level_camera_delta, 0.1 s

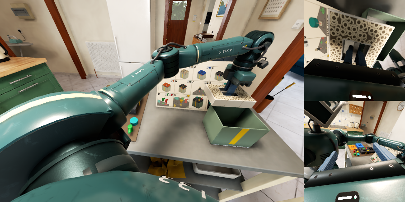R 309 31 24, -89 7 45, 40 -36 84, 110. L 342 267 380, 1 100 1, -10 1 -99, 12. Base. Head 48 39. Camera 454, 0 63 78, 100 0 0

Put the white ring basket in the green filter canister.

R500500500 L504499480500500500488
